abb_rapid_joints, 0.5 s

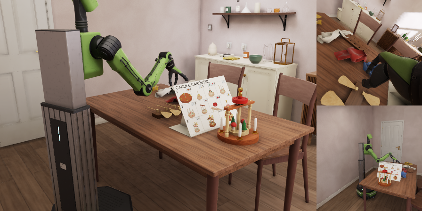R joints 36 6 92 -94 13, 634 -208 190, -2 5 -100, 97 -25 -3, 65, tips 22 29 125, 21 64 126, 4 153 102, -18 144 98. Torso joints 698. Base. Camera -1091 -1284 672, 78 55 -30, 57 -82 -2
MoveAbsJ [36.1,6.0,92.2,-93.6,13.1], vmax, fine, tool0;
g_MoveTo 64.9;
Set_thumb [21.5,28.8,124.8];
Set_index [21.4,64.1,125.8];
Set_middle [4.4,153.2,101.8];
Set_ring [-17.8,144.4,97.8];
Set_torso [698.0];
Set_base [0.0,0.0,0.0];

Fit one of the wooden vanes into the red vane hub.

MoveAbsJ [28.1,7.5,85.3,-79.7,18.6], vmax, fine, tool0;
Set_thumb [21.4,28.4,124.8];
Set_index [21.5,64.8,125.9];
Set_middle [4.4,153.7,101.4];
Set_ring [-17.6,144.9,98.0];
